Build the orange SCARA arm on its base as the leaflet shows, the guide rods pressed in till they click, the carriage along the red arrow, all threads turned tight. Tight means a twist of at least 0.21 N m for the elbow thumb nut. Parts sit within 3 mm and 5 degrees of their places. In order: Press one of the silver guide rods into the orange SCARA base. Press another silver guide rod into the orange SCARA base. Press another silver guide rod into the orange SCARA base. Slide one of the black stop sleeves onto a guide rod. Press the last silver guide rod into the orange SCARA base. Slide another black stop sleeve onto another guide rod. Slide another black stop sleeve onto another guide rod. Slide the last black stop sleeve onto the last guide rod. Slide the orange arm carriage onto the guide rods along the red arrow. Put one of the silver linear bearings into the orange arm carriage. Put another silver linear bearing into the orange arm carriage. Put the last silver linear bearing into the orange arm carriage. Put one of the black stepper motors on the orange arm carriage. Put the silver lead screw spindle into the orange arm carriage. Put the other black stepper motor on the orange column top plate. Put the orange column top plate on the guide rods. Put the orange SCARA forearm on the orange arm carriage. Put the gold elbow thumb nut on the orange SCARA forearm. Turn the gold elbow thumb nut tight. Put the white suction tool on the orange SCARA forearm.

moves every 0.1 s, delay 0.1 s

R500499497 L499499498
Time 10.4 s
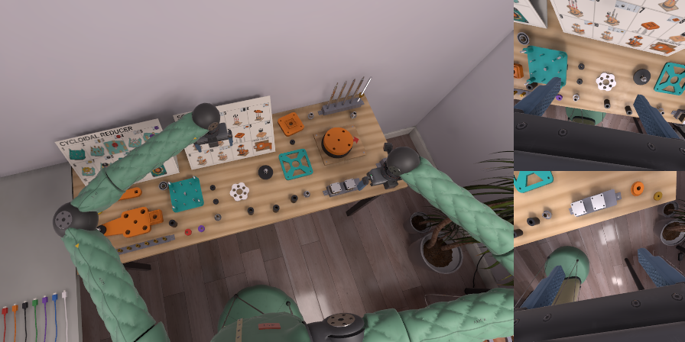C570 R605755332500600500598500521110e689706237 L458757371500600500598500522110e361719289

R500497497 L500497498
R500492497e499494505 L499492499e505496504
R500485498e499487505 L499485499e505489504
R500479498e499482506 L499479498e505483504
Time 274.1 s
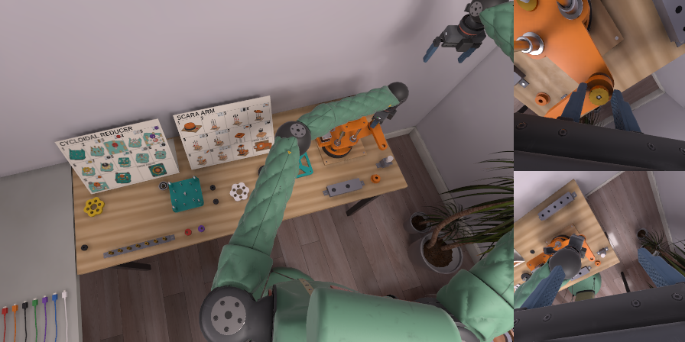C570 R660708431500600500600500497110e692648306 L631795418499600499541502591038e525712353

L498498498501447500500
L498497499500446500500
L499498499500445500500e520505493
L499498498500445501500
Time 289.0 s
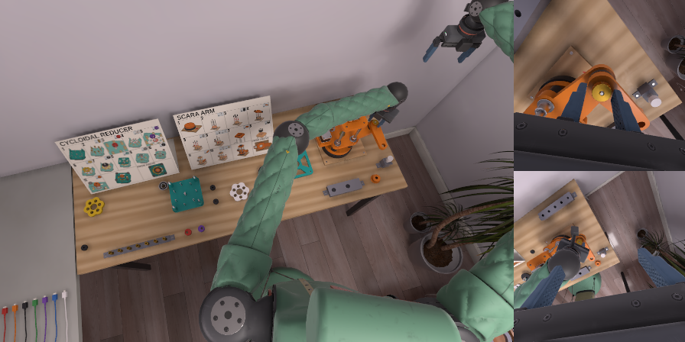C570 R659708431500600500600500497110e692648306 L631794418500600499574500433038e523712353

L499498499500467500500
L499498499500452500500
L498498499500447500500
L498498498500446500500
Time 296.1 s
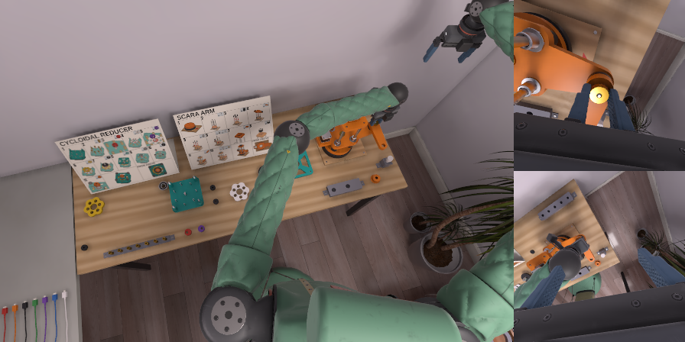C570 R660708431500600500600500497110e692648306 L632795418501600500599499516027e524711354

L497498498501555500500
L497498498500554500500
L497498498500550500500
L497498498500532500500
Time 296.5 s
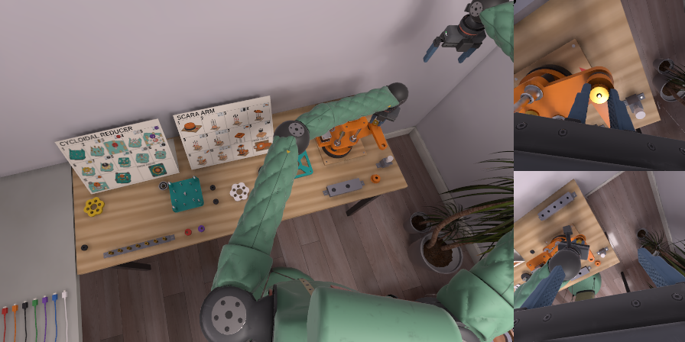C570 R660708431500600500600500497110e692648306 L632795418501600500582499442027e523711354

hold
L496498499500502501500
hold
hold
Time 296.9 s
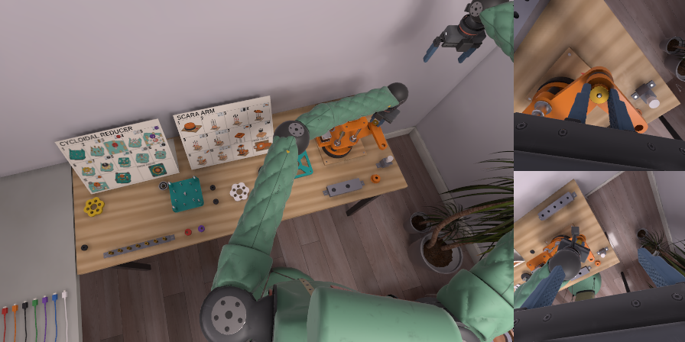C570 R660708431500600500600500497110e692648306 L632795418501600500574499433027e523712354

L498498498500500500500
hold
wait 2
L497498498500499500511
hold
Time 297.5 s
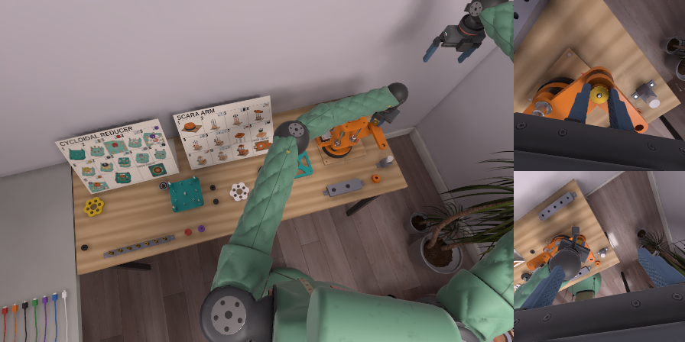C570 R660708431500600500600500497110e692648306 L632795418501600500574499433027e523712354

hold
L498497498500500500500
L499498499
L498498500500500501500
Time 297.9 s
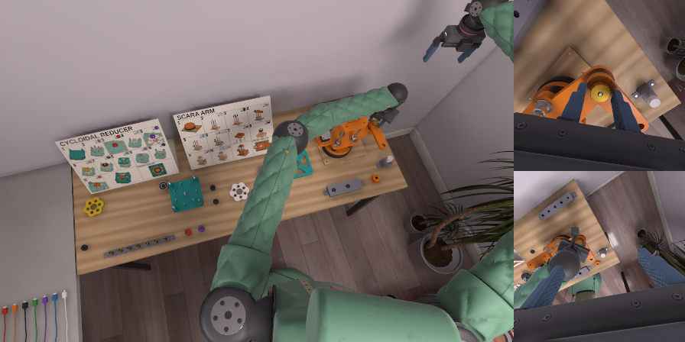C570 R659707431500600500600500497110e692648306 L631794418501600500574499433038e523712354

L496499500500499502500
hold
hold
hold
L498498498501478500500
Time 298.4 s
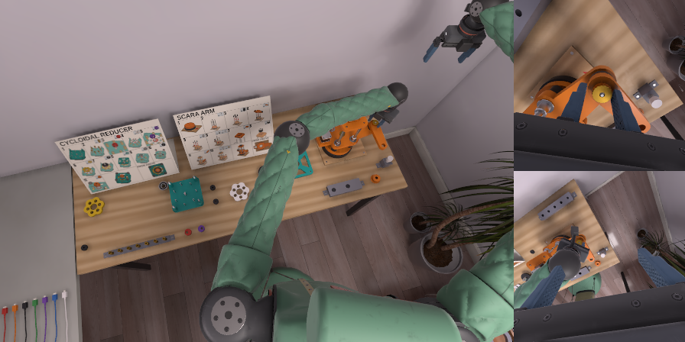C570 R660708431500600500600500497110e692648306 L631795419499600500575500434038e524711353

L498498498501456500500
L499498499500447500500
L499498499500446500500
L499498498501446500500
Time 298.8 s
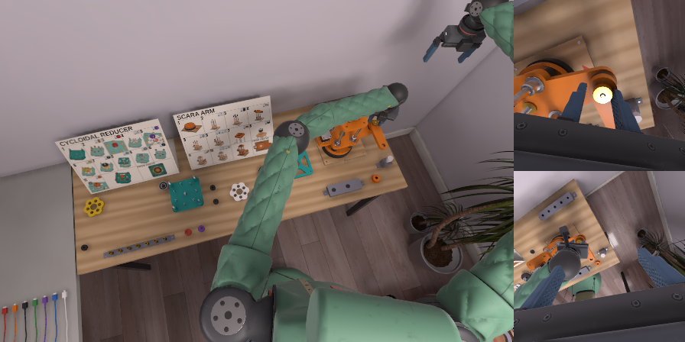C570 R659708431500600500600500497110e692648306 L631795419499600500599501488038e524711353

L498498498501447500500
L498498499500447500500
L498498499500445500500
L499498498501447500500
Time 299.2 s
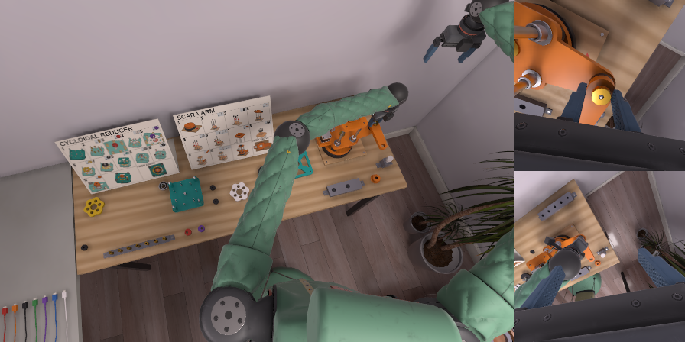C570 R660708431500600500600500497110e692648306 L631795419499600499579501561038e524711353

L499498498501446500500
L499498499501447500500
L499498499500446500500
L498498498500446500500
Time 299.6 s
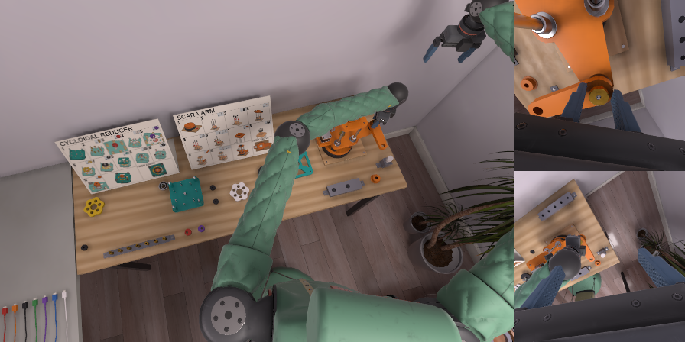C570 R660708431500600500600500497110e692648306 L631795419499600500514501599038e524711353

L498498498501445500500
L498498499501446500500
L499498499501445500500
L499498498500446500500
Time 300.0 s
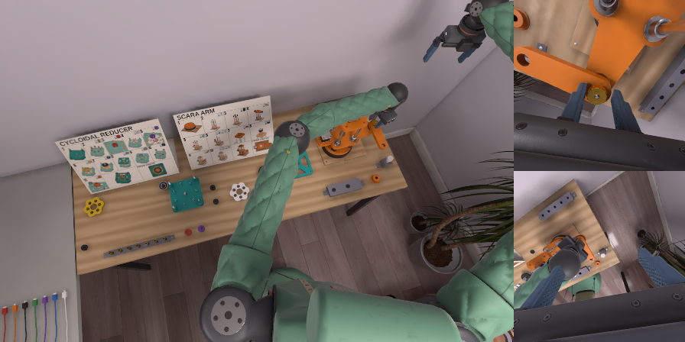C570 R660708431500600500600500497110e692648306 L631795419499600499439500579038e524711353

L499498498500446500500
L498498499500446500500
L499498499500446501500
L499498499501445501500
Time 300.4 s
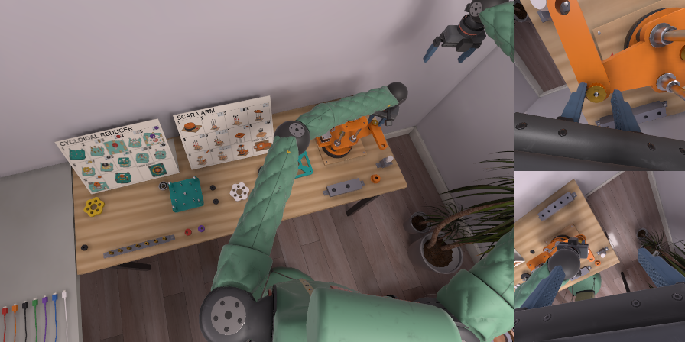C570 R660708431500600500600500497110e692648306 L631795418500600499401500512038e524711353

L499498498501447500500
L498498498501447500500
L498498499500446500500
L499498499500445500500
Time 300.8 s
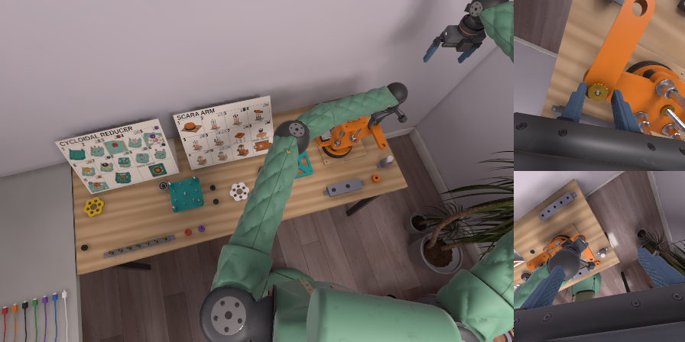C570 R660708431500600500600500497110e692648306 L631795418500600499427499432038e524711354

L499498499500445500500
L499498498501446500500
L498498498501450500500
L498498498500468500500
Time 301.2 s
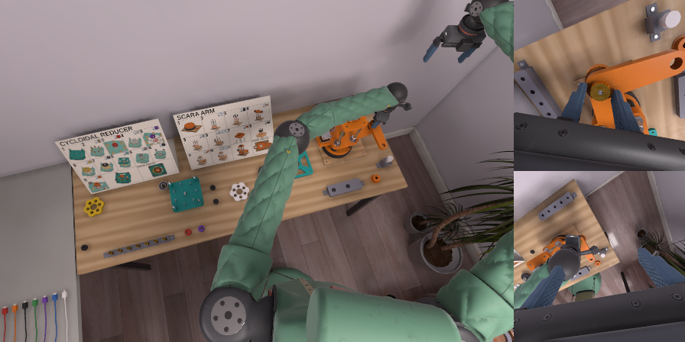C570 R660708431500600500600500497110e692648306 L631795418500600500486500401038e523711354

L498498499500487500500
hold
L499498499500500500485
L499497498
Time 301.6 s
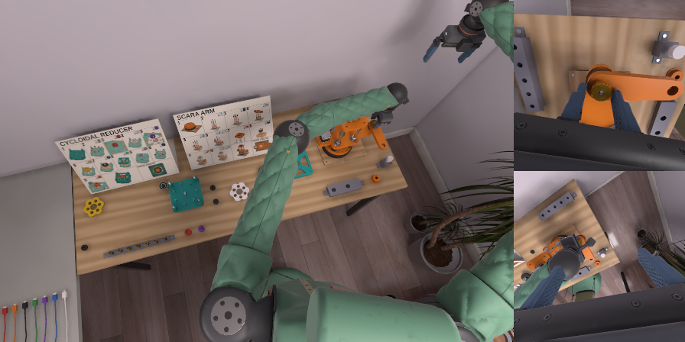C570 R660708431500600500600500497110e692648306 L631795419500600500507500400038e523711354

hold
hold
hold
hold
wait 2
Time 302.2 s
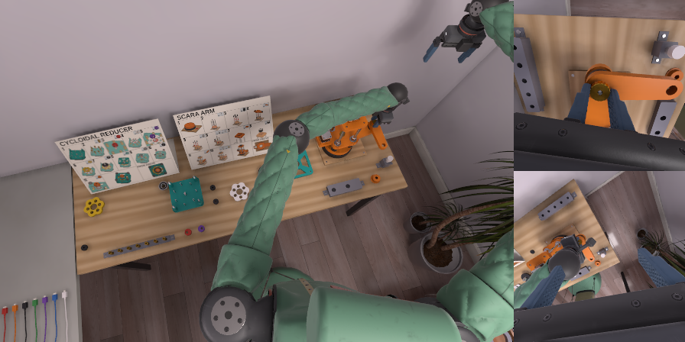C570 R660708431500600500600500497110e692648306 L631795418500600500506500400027e523711354

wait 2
L498497499500522500500
L498497499500544500500
L498497498500553500500
L498497498500554500500
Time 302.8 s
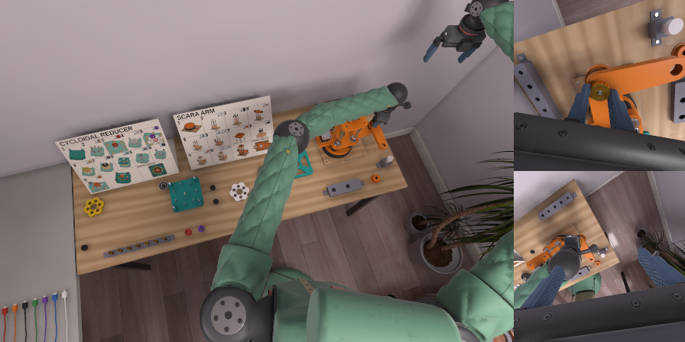C570 R660708431500600500600500497110e692648306 L631795418500600500457500410027e523711354

L498498498500553500500
L498498498500555500500
L497498498500553500500
L497498497500553500500
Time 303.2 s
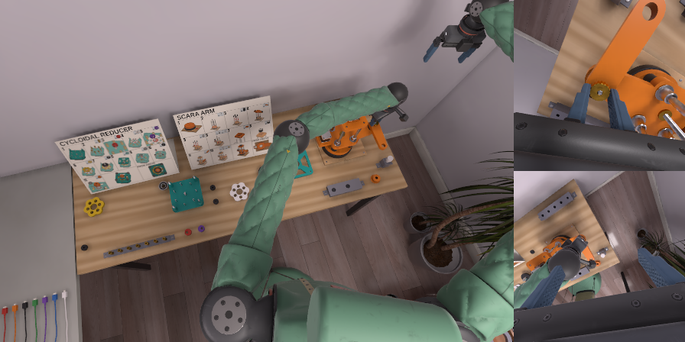C570 R660708431500600500600500497110e692648306 L631795419500600500406500466027e523711354

L496498497500554501500
L495498497500555501500
L495498497499554501500
L495498498499554501500
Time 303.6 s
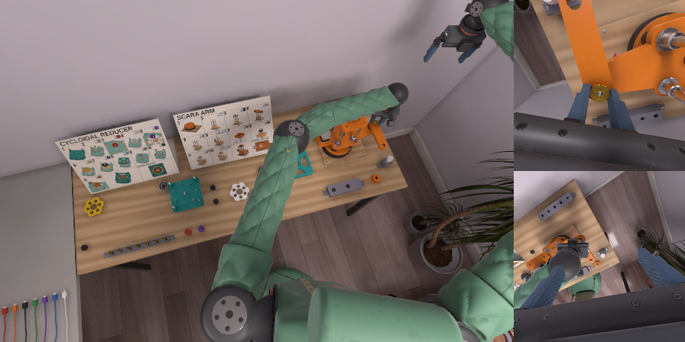C570 R660708431500600500600500497110e692648306 L632794418500600500410500543027e523711354

L495498499500554501500
L495498499500554500500
L495498499500554501500
L495498499500554501500
